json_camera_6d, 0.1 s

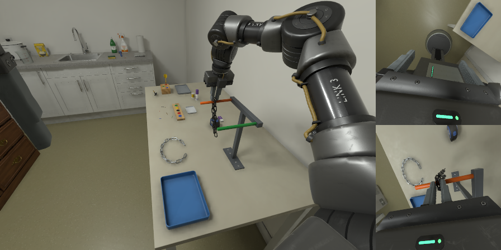R 119 -124 718, -5 68 73, 97 -13 19, 12. L -198 27 133, 0 82 58, 87 -29 41, 110. Base. Head -30 35. Camera 1447, 0 -82 -58
{"right": {"position": [0.119, -0.124, 0.718], "rotation": [-0.228, -0.721, 0.655, 0.972, -0.134, 0.191], "gripper": 0.012}, "left": {"position": [-0.198, 0.027, 0.133], "rotation": [-0.499, -0.500, 0.708, 0.867, -0.289, 0.407], "gripper": 0.110}, "base": [0.000, 0.000, 0.000], "head": [-0.522, 0.615]}

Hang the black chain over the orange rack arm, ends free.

{"right": {"position": [0.120, -0.122, 0.720], "rotation": [-0.228, -0.721, 0.654, 0.972, -0.135, 0.190], "gripper": 0.000}, "left": {"position": [-0.199, 0.027, 0.132], "rotation": [-0.499, -0.500, 0.707, 0.867, -0.290, 0.406], "gripper": 0.110}, "base": [0.000, 0.000, 0.000], "head": [-0.521, 0.615]}
